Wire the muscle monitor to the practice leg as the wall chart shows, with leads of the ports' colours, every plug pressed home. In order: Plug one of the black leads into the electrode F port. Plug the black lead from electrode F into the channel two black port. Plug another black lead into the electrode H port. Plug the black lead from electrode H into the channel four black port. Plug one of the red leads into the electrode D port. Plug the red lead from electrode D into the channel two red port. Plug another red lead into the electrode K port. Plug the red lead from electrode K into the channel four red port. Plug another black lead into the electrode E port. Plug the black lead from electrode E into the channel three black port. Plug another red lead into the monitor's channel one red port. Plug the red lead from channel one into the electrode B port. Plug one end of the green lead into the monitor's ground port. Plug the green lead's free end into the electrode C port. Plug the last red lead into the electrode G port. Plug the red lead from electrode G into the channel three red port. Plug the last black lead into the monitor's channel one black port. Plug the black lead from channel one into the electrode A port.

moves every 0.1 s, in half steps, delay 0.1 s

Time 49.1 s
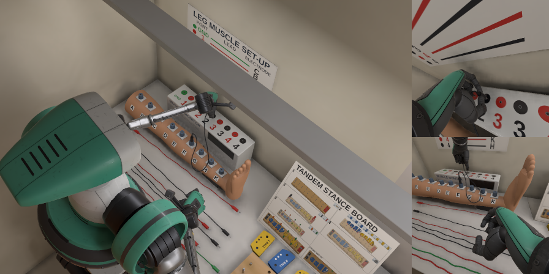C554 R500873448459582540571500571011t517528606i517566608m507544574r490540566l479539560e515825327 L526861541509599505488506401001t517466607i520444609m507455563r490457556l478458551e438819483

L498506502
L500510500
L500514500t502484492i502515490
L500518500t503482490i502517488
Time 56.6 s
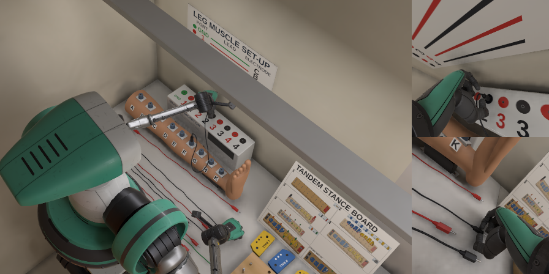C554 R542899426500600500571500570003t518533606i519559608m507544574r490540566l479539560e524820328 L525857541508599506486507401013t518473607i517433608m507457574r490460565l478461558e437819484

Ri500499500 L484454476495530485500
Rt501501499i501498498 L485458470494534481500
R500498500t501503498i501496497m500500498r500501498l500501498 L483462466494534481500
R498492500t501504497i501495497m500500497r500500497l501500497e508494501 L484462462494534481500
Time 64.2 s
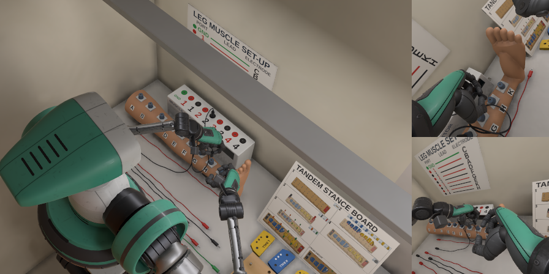C554 R525832453442558558571500570012t518528606i517566608m506543574r490540566l478539559e537800323 L525859489506600498404506474002t517467607i520446610m507454562r490456555l478458550e416828483

L501514494
L502508500
L502506504
L502506504
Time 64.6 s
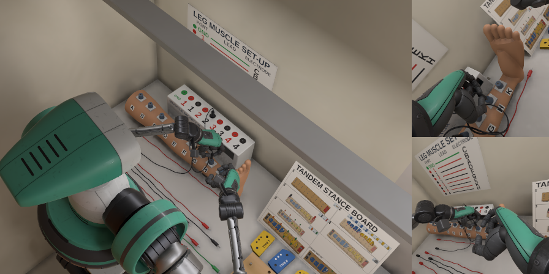C554 R525832453442558558571500570012t518528606i517566608m506543574r490540566l478539559e537800323 L525861488507600498404506473002t517467607i519446610m507454563r490456555l478458550e415829482

L500508500
L498510498
L498512498
L498512500
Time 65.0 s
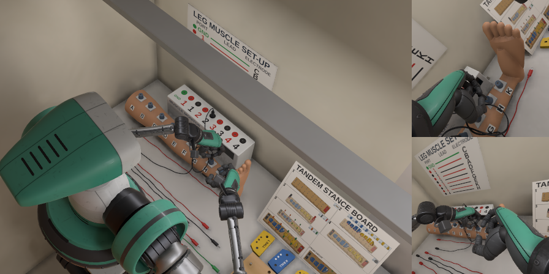C554 R525832453442558558571500570012t518528606i517566608m506543574r490540566l478539559e537800323 L526863489507600498404507473002t517467607i519446610m507454563r490456555l478458550e415829481

L498510500t502485491i503517489
Lt502482489i504519486
Lt503480488i505521485
Lt503478485i505522482
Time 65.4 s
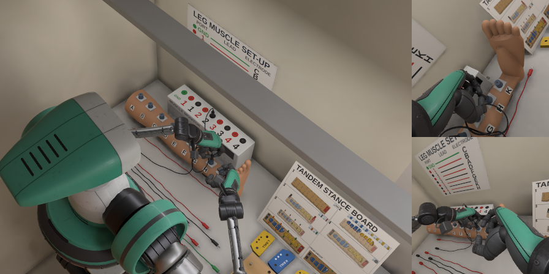C554 R525832453442558558571500570012t518528606i517566608m506543574r490540566l478539559e537800323 L526864489507600499404507473002t517467607i519446610m507454563r490456555l478458550e415829481

Lt503475482i506525479
L498506500
L500512500
L500518500
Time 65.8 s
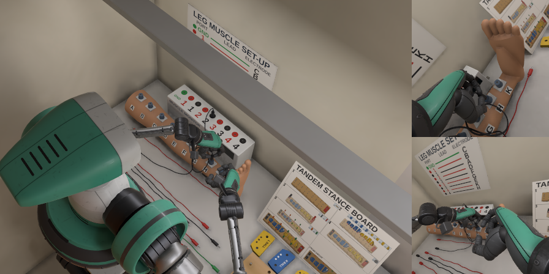C554 R525832453442558558571500570012t518528606i517566608m506543574r490540566l478539559e537800323 L526864489507600499404507473002t517466607i519445610m507454563r490456555l478458550e415829481

L500522500
L500526500
L500530500
L500528500
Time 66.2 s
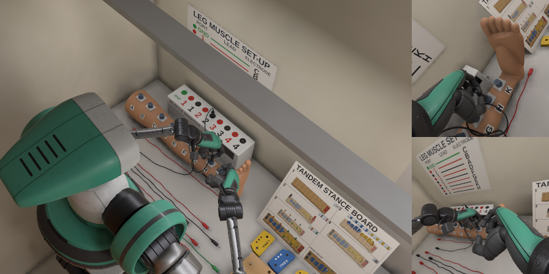C554 R525832453442558558571500570012t518528606i517566608m506543574r490540566l478539559e537800323 L526866489508600499404507474001t517466607i519445610m507454563r490456555l478458550e415829481

hold
L500516500
L500508500
L500506500
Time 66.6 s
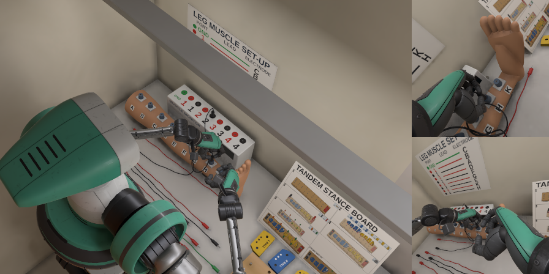C554 R525832453442558558571500570012t518528606i517566608m506543574r490540566l478539559e537800323 L526866489508600499404507474001t517466607i519445610m507454563r490456555l478458550e415829481

hold
hold
Lt504476484l500500501
L500504500t503480488i505521483m500501501r500501502
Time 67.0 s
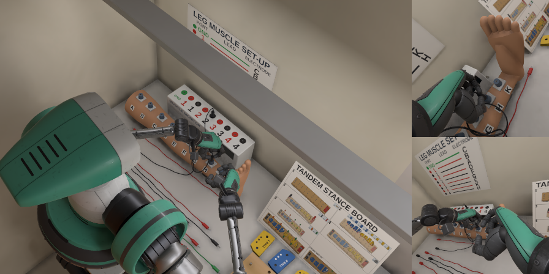C554 R525832453442558558571500570012t518528606i517566608m506543574r490540566l478539559e537800323 L526866489507600499404507474001t517466607i519445610m507454563r490456555l478458550e415829481

Lt502491495i502506493m500502506r500503504l501502505
L500502500t501503499i499492497m499500508r500502506l501503506
L500492498t500507501i498489498m499502508r500502508l501502506
L500474498t500508502i498489500m500500506
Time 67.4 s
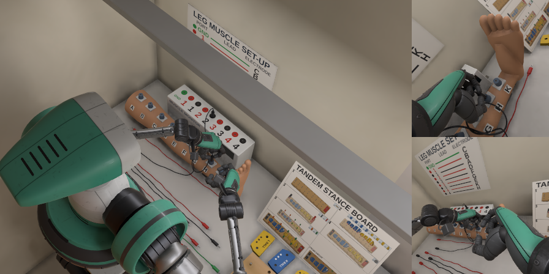C554 R525832453442558558571500570012t518528606i517566608m506543574r490540566l478539559e537800323 L525866489507600498404506474004t517467606i519441607m506456570r490459561l478461556e415829481

L500446502t500504500i499495500m500501504r500500504l500500503
L497424508i500499500r500500502
L490412521t500499499i500501500
L480410536
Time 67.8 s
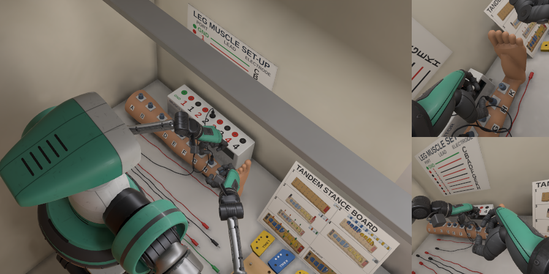C554 R525832453442558558571500570012t518528606i517566608m506543574r490540566l478539559e537800323 L525855490507600498404507473012t517472607i517433607m506457575r490460566l478461559e415828483

L459420548500498502500
L439432552
L419452550498496502500
L405468547500494502500
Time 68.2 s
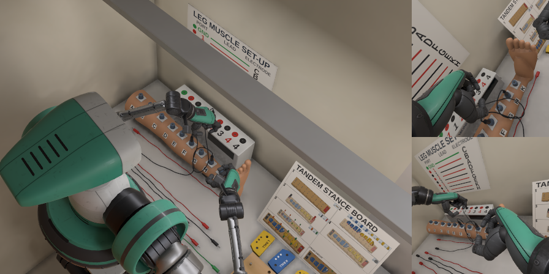C554 R525832453442557558571500570012t518528606i517566608m506543574r490540566l478539559e537800323 L516839499507600499404506472012t517472606i517434607m506457575r490460566l478461560e412823489

L395486544500492502500
L391498542500492502500
L392510540500492502500
L392518536500490502500
